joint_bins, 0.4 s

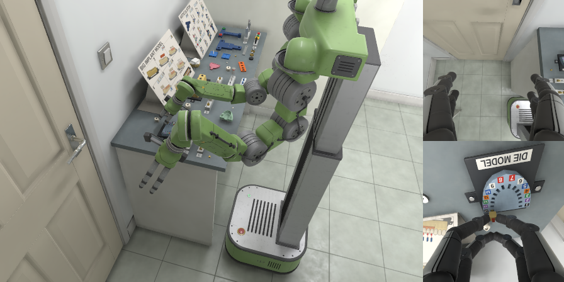R joints -22 8 25 72 142 92 92, 623 -29 55, 50 0 -87, 11 99 7, 6, tips 18 -12 146, 18 11 146, -18 5 145, -18 -6 145. L joints 47 -12 77 75 128 164 163, 443 460 298, 46 0 -89, 0 -100 0, 126, tips 18 74 147, 18 -74 147, -18 -74 147, -18 74 147. Torso joints 731. Base. Camera 134 1037 1085, 16 -68 -71, -97 -26 3

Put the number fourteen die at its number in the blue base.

128 129 125 126 130 123 131 0 128 128 128 128 128 128 128 128 128 128 128 128 128 128 128 128 128 128 128 255 128 128 128 128 128 128 128 128 128 128 128 128 128 128 128 128
